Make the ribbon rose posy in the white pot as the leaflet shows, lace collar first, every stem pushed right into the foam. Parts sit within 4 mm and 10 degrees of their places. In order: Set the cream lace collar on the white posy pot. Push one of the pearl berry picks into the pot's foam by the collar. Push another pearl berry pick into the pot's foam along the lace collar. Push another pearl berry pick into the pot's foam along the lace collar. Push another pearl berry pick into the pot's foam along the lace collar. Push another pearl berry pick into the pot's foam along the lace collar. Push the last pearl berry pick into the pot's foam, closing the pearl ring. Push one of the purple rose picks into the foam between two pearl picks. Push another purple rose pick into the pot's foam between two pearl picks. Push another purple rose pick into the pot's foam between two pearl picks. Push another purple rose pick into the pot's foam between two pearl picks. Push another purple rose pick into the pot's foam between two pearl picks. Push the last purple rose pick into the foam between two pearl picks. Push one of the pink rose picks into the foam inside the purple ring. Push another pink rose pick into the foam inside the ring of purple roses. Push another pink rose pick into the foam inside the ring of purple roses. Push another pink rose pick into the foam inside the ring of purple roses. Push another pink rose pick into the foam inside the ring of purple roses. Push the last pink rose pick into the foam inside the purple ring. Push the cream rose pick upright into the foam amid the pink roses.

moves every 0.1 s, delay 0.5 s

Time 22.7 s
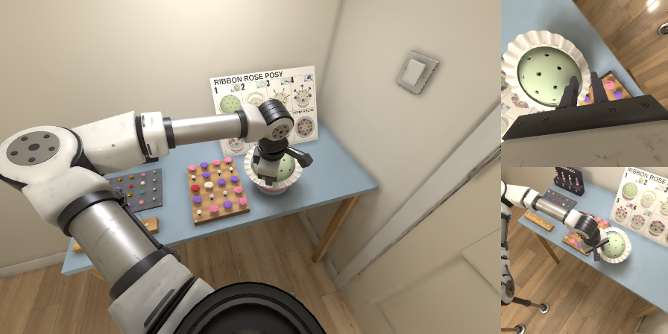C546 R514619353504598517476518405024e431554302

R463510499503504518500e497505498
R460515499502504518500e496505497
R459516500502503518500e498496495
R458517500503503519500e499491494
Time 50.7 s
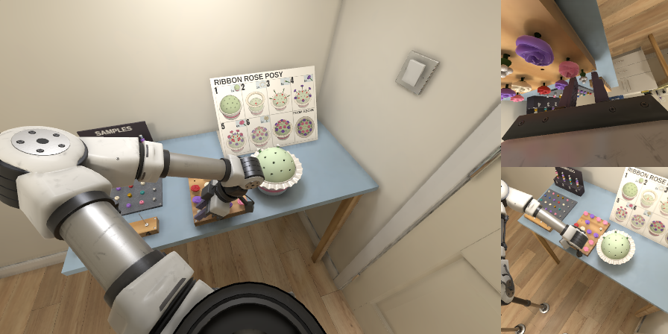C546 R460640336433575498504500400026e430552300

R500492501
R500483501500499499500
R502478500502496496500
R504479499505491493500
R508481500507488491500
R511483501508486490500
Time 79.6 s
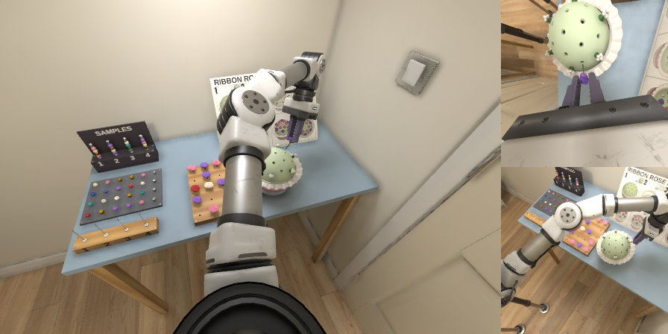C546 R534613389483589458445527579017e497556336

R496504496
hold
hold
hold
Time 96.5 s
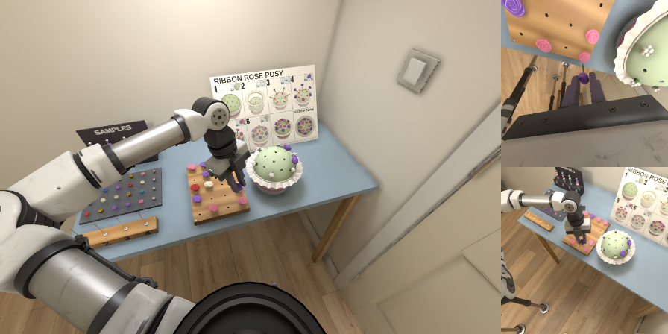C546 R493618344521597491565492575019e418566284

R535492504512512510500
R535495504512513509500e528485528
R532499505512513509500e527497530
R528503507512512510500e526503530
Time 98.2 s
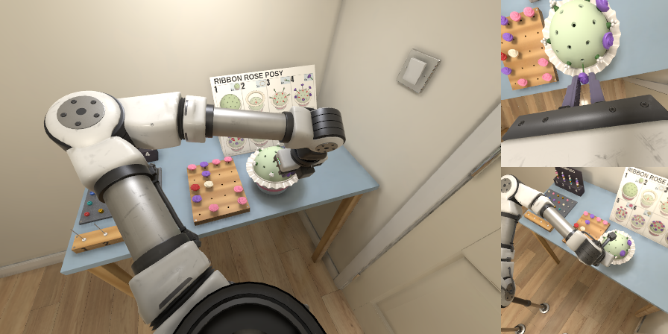C546 R526611351488592539595500530017e445547313

R498507508
R497507509
R497507510
R497508510
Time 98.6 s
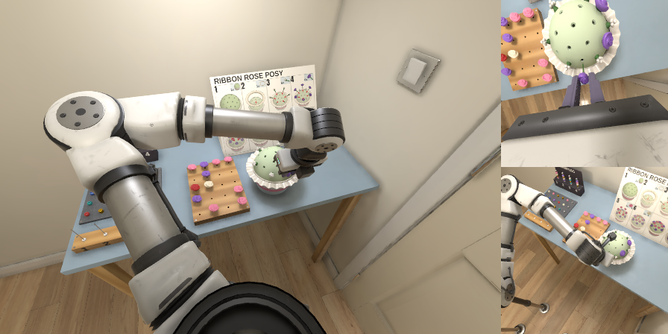C546 R526611351488591539596500529017e445547313

R497507509
R498504505
R499502502
hold
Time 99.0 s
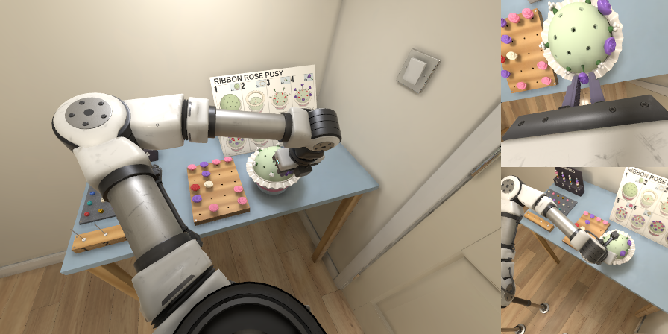C546 R525614355487592538595501530017e445548314

hold
R500501501499500500516
hold
R500501501500500500500
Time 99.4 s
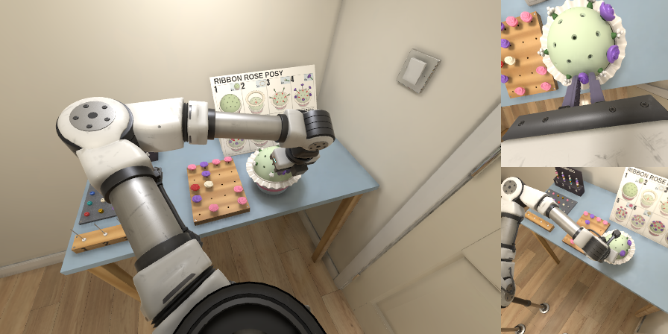C546 R524617358487592538595501530017e445550315

hold
hold
hold
R501496496
R503489489499501500500
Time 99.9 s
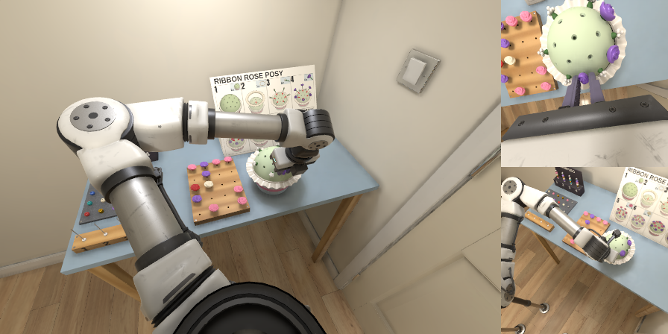C546 R524617358487592537595501530017e445550315

R498484485495503500503
R487483486489505499500
R473487490485507499500
R463494493484509499500
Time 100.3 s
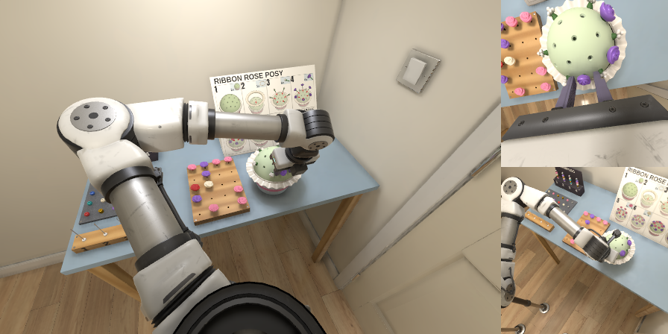C546 R524617359487592537595501530033e445550315

R456500495483509499500
R452504496483509499500
R449507497483509499500
R448510497483509500500e480520481
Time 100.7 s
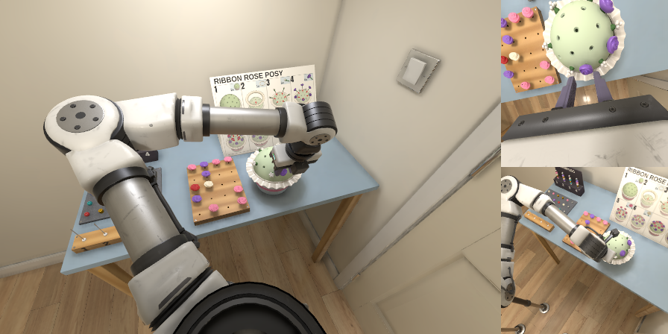C546 R522612354489594531596503527033e442548312

R449513497483509500500e484520485
R451517497483509500500e488513487
R453519497484509500500e494497489
R455521496484509500500e496497492
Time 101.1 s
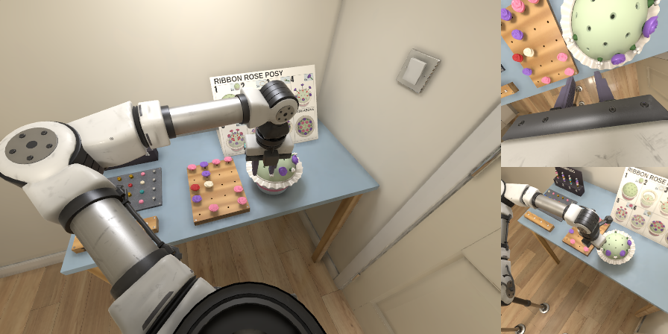C546 R506611351493599510599506513036e431553302

R457522496485509500500e499494496
R458525496485508499500e501498501
R462525497486508499500e504496505
R467524497487507500500e506496508
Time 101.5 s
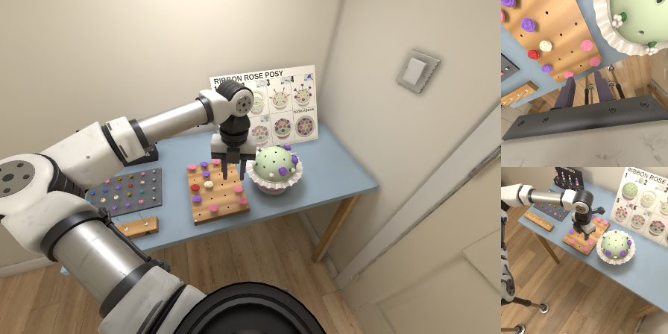C546 R485616350494599487600506499036e424560295

R476518498490505500500e506498509
R487509499495503500500e502501504
R496504499
hold
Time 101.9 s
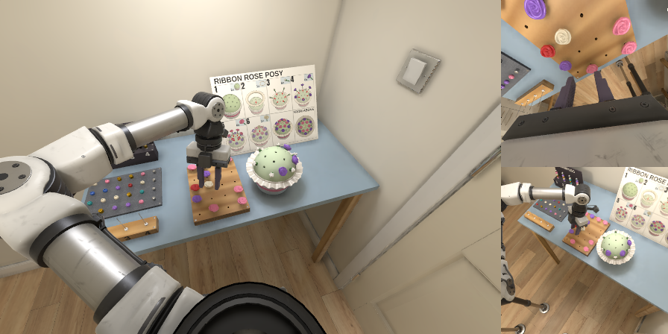C546 R467625348492594467599503486036e423559293

R500500500
hold
hold
R500507500
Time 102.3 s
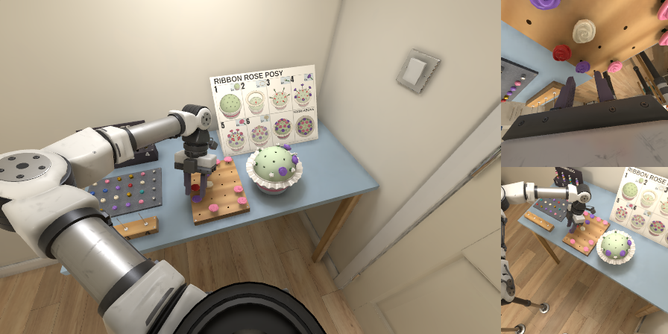C546 R457633347490588454598499478036e425558296

R500514501
R500517501
R500514500
R501508500
hold
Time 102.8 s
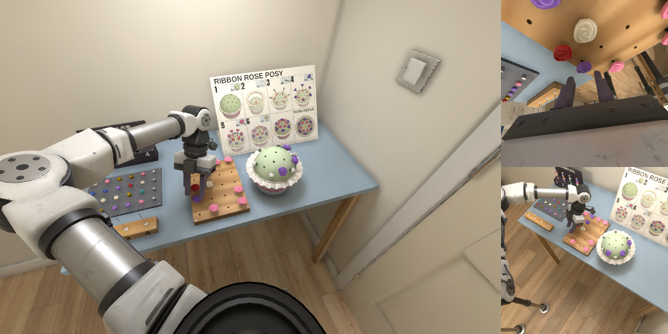C546 R457633347490588454597500478036e425559295

R500500500
R500500500500500500497
hold
R500500500
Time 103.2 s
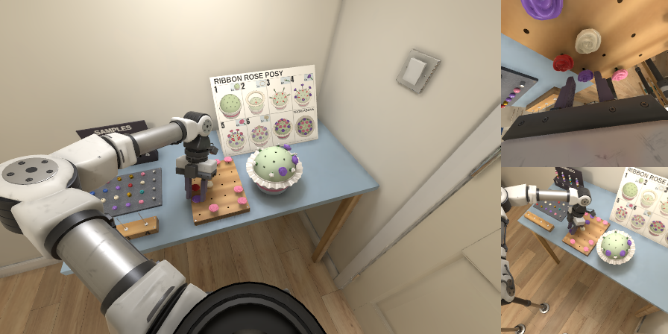C546 R457639347490588454598500478036e425562296

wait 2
R500500500500500500497
hold
R500500500500500500497
hold
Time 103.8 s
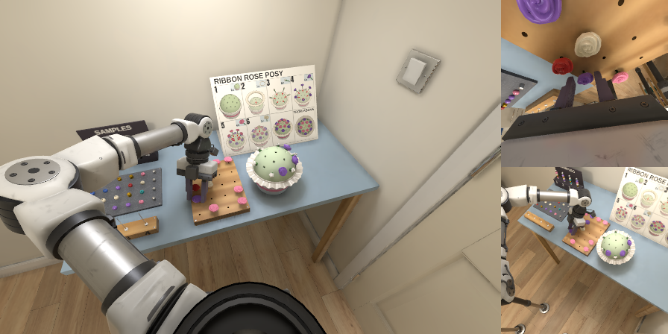C546 R457639347490588454598500478036e425562297

R500500500500500500497
hold
hold
R500500500500500500497
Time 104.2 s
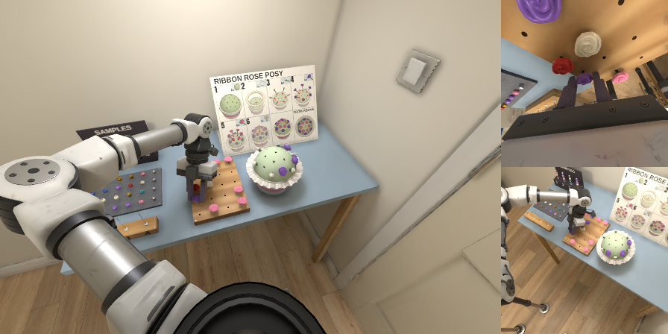C546 R457639347490588454598500478030e425562297

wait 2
R500491500500500500497
R501483500501500499500
R509480502505503497500
R518484504509505495497
R526485505512508494500
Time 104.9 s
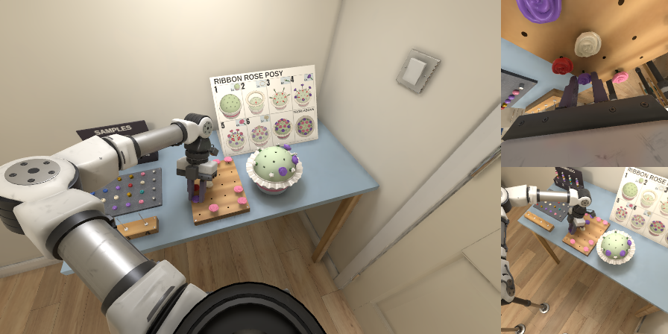C546 R457639347490588454598500478024e425562297

R530485505514509493500
R531484505515509492497
R532483506515509491500
R532483505515509491500
